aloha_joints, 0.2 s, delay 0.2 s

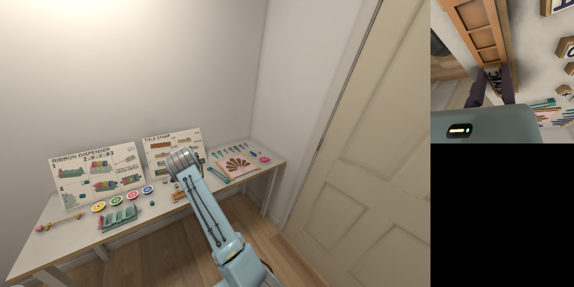R joints -11 57 -23 81 11 56 56, 667 -21 35, 0 0 -100, 100 -1 0, 26. Torso joints 517. Camera 19 142 730, 76 -41 -50, -47 -88 0
[-0.190, 0.995, -0.393, 1.407, 0.187, 0.971, 0.979, 0.36, 0.517]

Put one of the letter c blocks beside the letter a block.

[-0.191, 0.997, -0.394, 1.400, 0.184, 0.977, 0.980, 0.57, 0.517]
